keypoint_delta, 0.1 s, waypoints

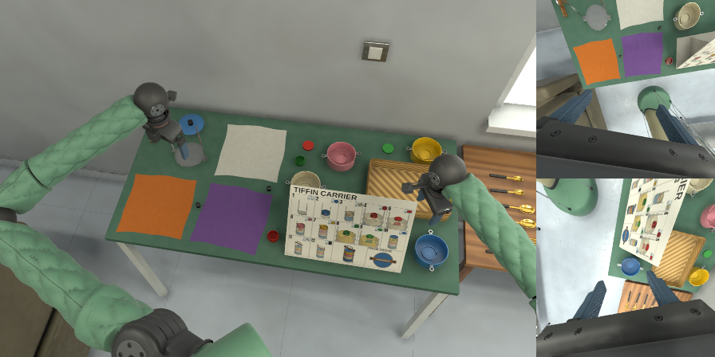R 397 1242 623, 0 100 0, -26 0 97, 70. L -343 1147 801, 0 100 0, 84 0 -55, 110. Base. Camera 1672, -4 86 51, 100 5 0

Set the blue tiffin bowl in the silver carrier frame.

R523518502489501499515501504 L500500500500500500500500500 B500500500
